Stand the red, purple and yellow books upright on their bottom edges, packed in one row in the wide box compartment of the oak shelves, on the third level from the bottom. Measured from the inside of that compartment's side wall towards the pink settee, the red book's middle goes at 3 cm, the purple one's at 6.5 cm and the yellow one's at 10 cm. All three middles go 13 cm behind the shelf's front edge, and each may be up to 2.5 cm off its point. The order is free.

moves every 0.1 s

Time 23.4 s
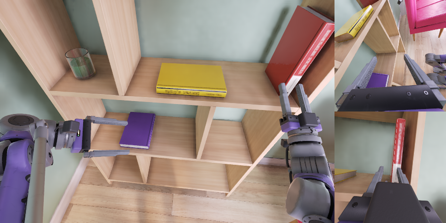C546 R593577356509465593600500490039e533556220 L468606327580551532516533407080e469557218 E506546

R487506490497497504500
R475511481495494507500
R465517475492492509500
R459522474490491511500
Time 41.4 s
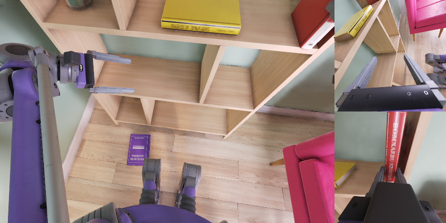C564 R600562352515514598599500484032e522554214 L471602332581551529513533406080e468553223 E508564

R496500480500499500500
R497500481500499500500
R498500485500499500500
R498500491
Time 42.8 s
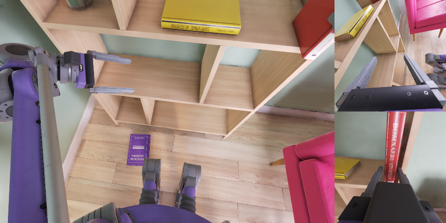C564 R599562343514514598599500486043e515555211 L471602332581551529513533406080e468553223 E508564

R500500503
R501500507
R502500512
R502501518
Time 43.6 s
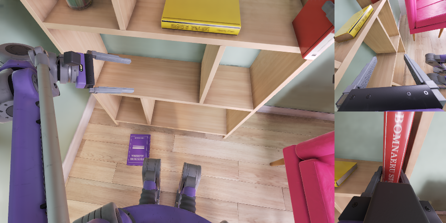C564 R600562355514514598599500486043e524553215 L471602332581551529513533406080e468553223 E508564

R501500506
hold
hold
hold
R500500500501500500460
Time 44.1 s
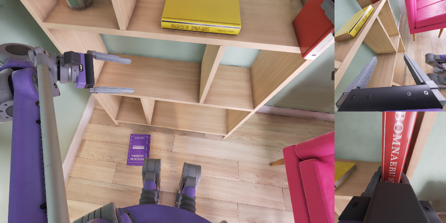C564 R601562356514514598599500486043e525553216 L471602332581551529513533406080e468553223 E508564

R500500500500500500460
R499500500500500500460
R500500500500500500468
hold
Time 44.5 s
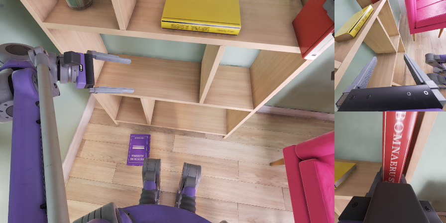C564 R601562356514514598599500486032e525553216 L471602332581551529513533406080e468553223 E508564

hold
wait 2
L504500502502499501500
L508500505505498502500
L515499510509496504500
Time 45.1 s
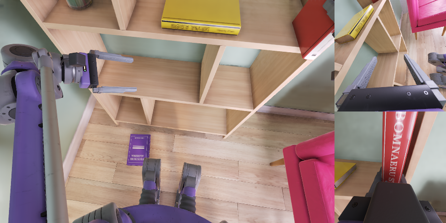C564 R601562356514514598599500486032e525553216 L474602334580551533514538408080e468553221 E508564

L520499514512495506500
L523498515514494507500
L523497515516494507500
L522497515516494507500
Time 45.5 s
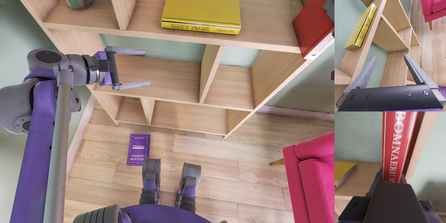C564 R601562356514514598599500486032e525553216 L482601340572550548516555418080e466554211 E508564

L522496514516493506500
L522495514516493506500
L521495513516493507500
L520494512515493507500
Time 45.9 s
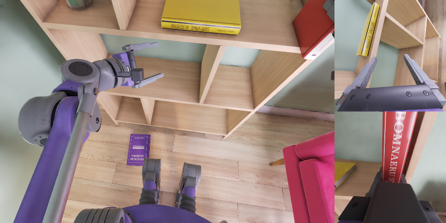C564 R601562356514514598599500486032e525553216 L493599346560543567516576437080e456556202 E508564

L520494511515494507500
L520493511516494507500
L520492511516493507500
L521492510515493507500
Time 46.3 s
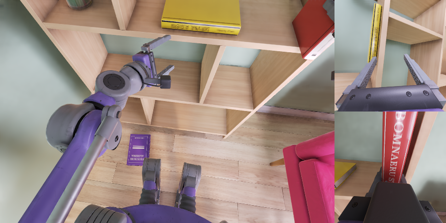C564 R601562356514514598599500486032e525553216 L502596351549531581512590458080e443556202 E508564

L521492509515493507500
L521492509515493507500
L521491510514493507500
L523492512513492508500
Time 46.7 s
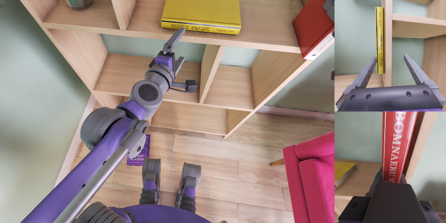C564 R601562356514514598599500486032e525553216 L510593355539519590507597477080e435555211 E508564

L524493517513491508500
L523495528510493506500
L522497538507495504500
L518499543504497502500
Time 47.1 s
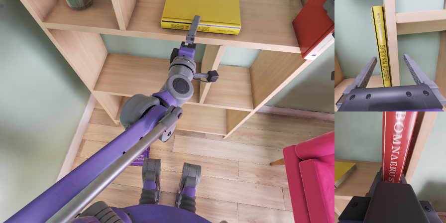C564 R601562356514514598599500486032e525553216 L521590369527507596498600493080e441552230 E508564

L513499541
L509500533
L506500524
L504500515
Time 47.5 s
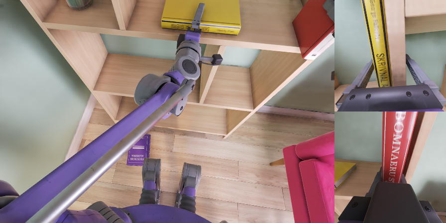C564 R601562356514514598599500486032e525553216 L525590382526507596498600494080e450553242 E508564

L502500507
L501500502
L500500501
hold
hold
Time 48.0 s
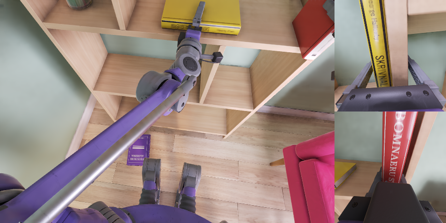C564 R601562356514514598599500486032e525553216 L525590383527507596498600494080e451553243 E508564

L500501500
L500506500
L500511500
L500510500
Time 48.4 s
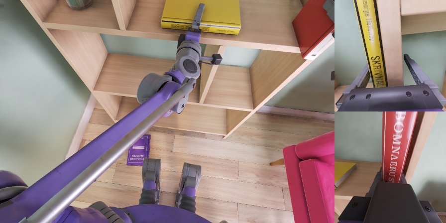C564 R601563357514514598599500486032e525553217 L525592384526505596498600495080e452553244 E508564

L500510498
L499509493
L498507485
L497506477
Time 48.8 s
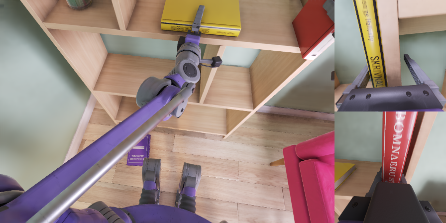C564 R601562356514514598599500486032e525553216 L525592381526505596499600496080e451553243 E508564

L497506474
L497506473
L497506472
L497506472
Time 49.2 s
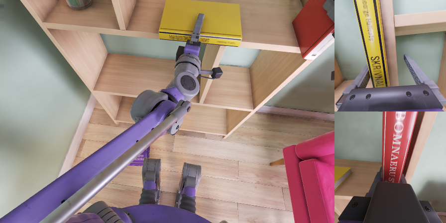C564 R601562356514514598599500486032e525553216 L523592370526505596499600495080e446552236 E508564

L496506474
L497505477
L498506481
L499506488
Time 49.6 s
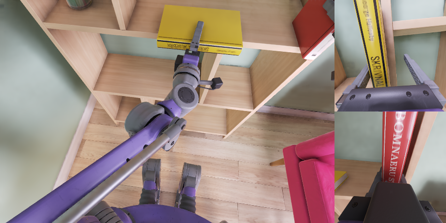C564 R601562356514514598599500486032e525553216 L522592362526505596499600495080e440552231 E508564

hold
hold
L500500498499500500500
L500495500500500500500
L499493500
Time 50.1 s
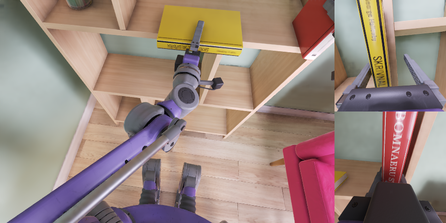C564 R601562356514514598599500486032e525553216 L522591362526505596499600495080e439553231 E508564

L499494498
L499494495501500500500
L500493492503501499500
L500493491504501499500
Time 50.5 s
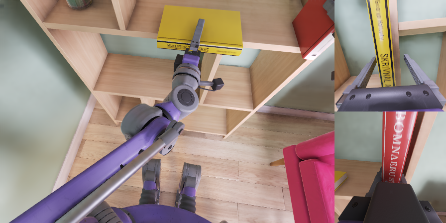C564 R601562356514514598599500486032e525553216 L522588360527502596499600498080e437553229 E508564

L499494492503501499500
L500497495
L500499498
hold
hold
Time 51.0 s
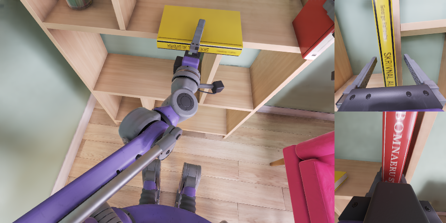C564 R601562356514514598599500486032e525553216 L522587358527500596500600500080e436553227 E508564

L500500500500500500460
L500500500500500500460
L500500500500500500460
hold
L500500500500500500460
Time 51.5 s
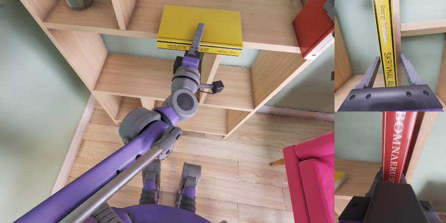C564 R601562356514514598599500486032e525553216 L522587358527500596500600500058e436553227 E508564

L500500500500500500460
L500500500500500500460
hold
hold
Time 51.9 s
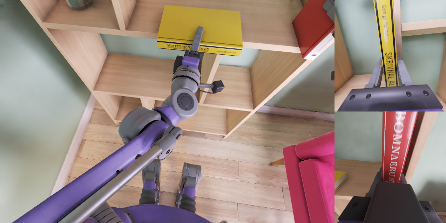C564 R601562356514514598599500486032e525553216 L522586358527500596500600500032e436553227 E508564

hold
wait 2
L499495497500500500500
L498488492
L496483476503502501500
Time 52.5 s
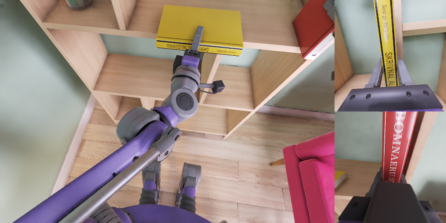C564 R601562356514514598599500486032e525553216 L521584356527501596500600499032e434554225 E508564

L494482460505503503500
L490489451505504504500
L489499450505505504500
L488514454504506505500
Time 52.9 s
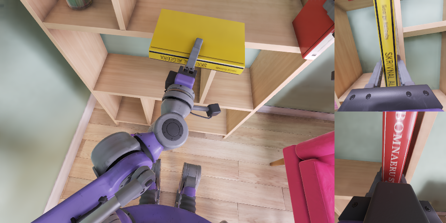C564 R601562356514514598599500486032e525553216 L518580339532499595495600503032e416561215 E508564

L488528460502506507500
L488541472500507509500
L489549484498507509500
L489552493496506509500
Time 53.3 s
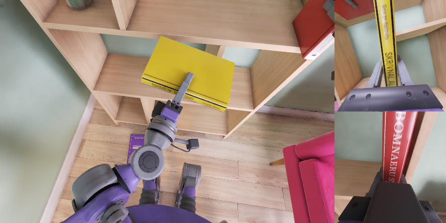C564 R601562356514514598599500486032e525553216 L513595324542503591484599504032e408568203 E508564

L488553498494505509500
L485553500493506509500
L483553501493506509500
L481552502493506510500
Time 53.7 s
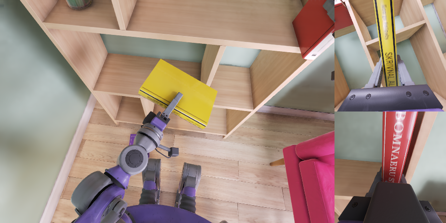C564 R601562356514514598599500486032e525553216 L506622324550522584468595495032e423565193 E508564

L480550502493507510500
L477549500492507510500
L475548499492507509500
L472547498491507510500
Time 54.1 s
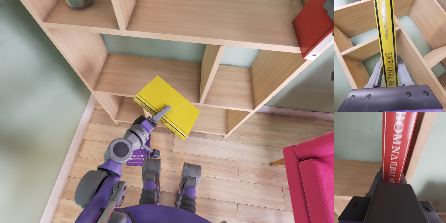C564 R601562356514514598599500486032e525553216 L496645324555541573452587487032e446556200 E508564

L470545498491507510500
L468545497491508510500
L467544497491508510500
L465543497491508510500
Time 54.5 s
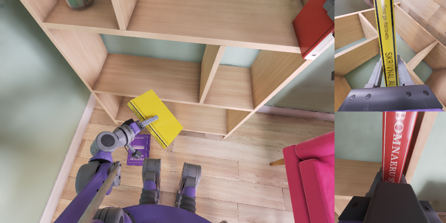C564 R601562356514514598599500486032e525553216 L484663322556558560439577482032e457552226 E508564

L465542497491508510500
L465542499491508510500
L465541500492508509500
L465541501492508508500
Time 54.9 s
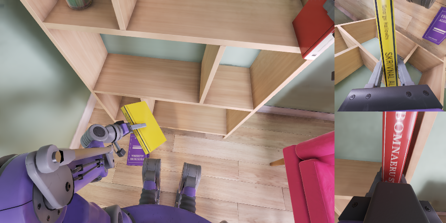C564 R601562356513514598599500486032e525553216 L467685321551575541424562480032e454556255 E508564

L466541502492507508500
L466542504493507508500
L467541505493508508500
L467541506493508508500
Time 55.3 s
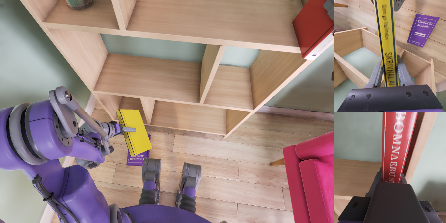C564 R601562356514514598599500486032e525553216 L454702322546585527416551482032e444567277 E508564

L467541506494507507500
L467541507494507506500
L467541507494507507500
L468542506494507507500
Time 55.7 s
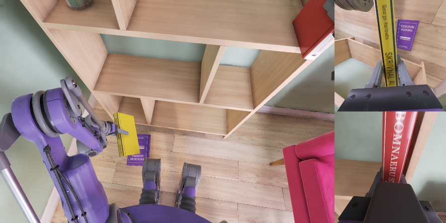C564 R601562356514514598599500486032e525553216 L439721324538591512409540487032e435582292 E508564

L467541505494507507500
L467541506494507507500
L467541506494506506500
L467541505494506506500
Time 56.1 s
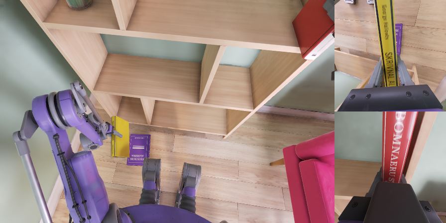C564 R601562356514514598599500486032e525553216 L425741326529596499404529493032e428600301 E508564

L468541505494507507500
L473543505494506506500
L478545504495505505500
L489545502
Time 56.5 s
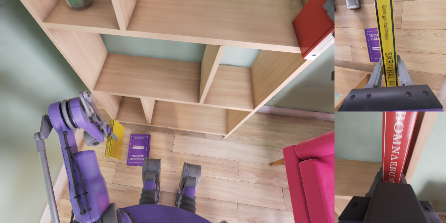C564 R601562356514514598599500486032e525553216 L411764328518597487402518501032e423620307 E508564

L499543501500501501500
L503534501
L503523500
L503513500
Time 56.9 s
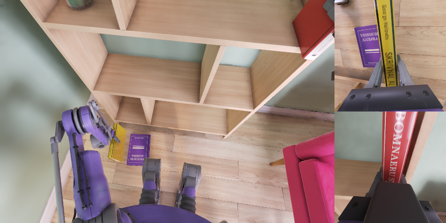C564 R601562356514514598599500486032e525553216 L411780329517598486402517501032e422636308 E508564

L502506500
hold
hold
hold
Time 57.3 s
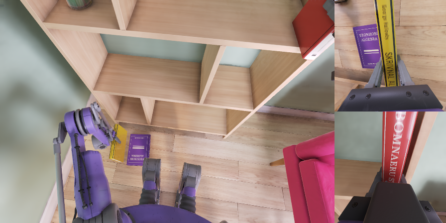C564 R601562356514514598599500486032e525553216 L411782329517598486402517502032e422638308 E508564

L501501501499500501500
L503505501
L506510502500501503500
L508514502500501505500
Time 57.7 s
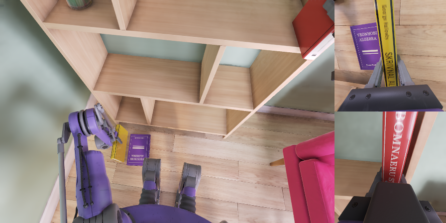C564 R601562356514514598599500486032e525553216 L413786329513598486401513502032e424640309 E508564

L511514502500501504500
L512511501500500503500
L514505501500500502500
L516501500
